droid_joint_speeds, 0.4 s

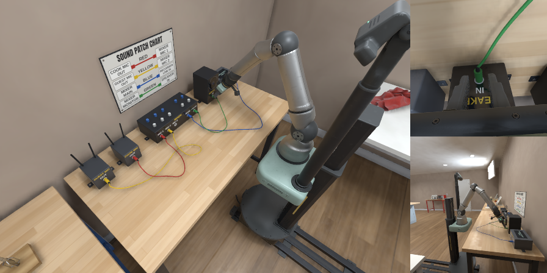R joints 4 27 -9 114 46 14 -55, 600 -97 69, 50 0 -87, 0 100 -1, 28. Torso joints 504. Base. Camera -26 799 878, 42 -52 -74, -77 -63 1

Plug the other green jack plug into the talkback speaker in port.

[-0.03, -0.50, -0.10, 0.46, -0.14, 0.05, 0.03, 0.41, 0.000, 0.000, 0.000, 0.000]
